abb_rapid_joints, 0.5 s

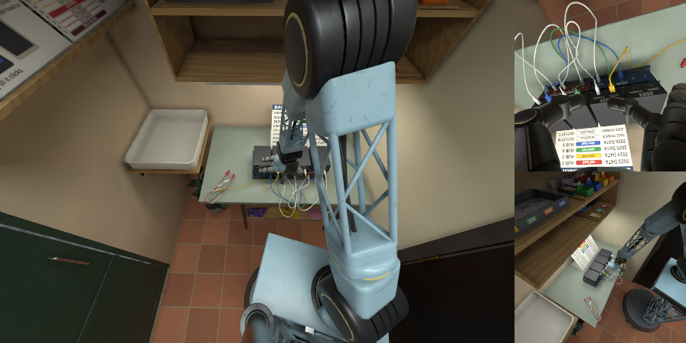R joints -44 32 -16 132 5 2 -63, 546 234 212, 29 0 -96, 1 100 0, 35, tips 0 -37 161, 30 122 160, 0 21 160, -30 124 157. Torso joints 701. Base. Camera 8 223 1000, 53 16 -83, 28 -96 0
MoveAbsJ [-44.2,32.2,-16.4,132.1,5.2,2.5,-63.4], vmax, fine, tool0;
g_MoveTo 35.2;
Set_thumb [0.0,-37.2,160.9];
Set_index [30.3,121.6,159.8];
Set_middle [0.0,21.4,160.1];
Set_ring [-30.3,124.3,157.4];
Set_torso [701.1];
Set_base [0.0,0.0,0.0];

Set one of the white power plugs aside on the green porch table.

MoveAbsJ [-58.8,38.3,-20.2,117.3,17.3,22.0,-45.0], vmax, fine, tool0;
g_MoveTo 19.8;
Set_thumb [0.0,-23.3,157.4];
Set_index [30.3,124.6,156.9];
Set_middle [0.0,18.2,159.9];
Set_ring [-30.3,123.6,158.3];
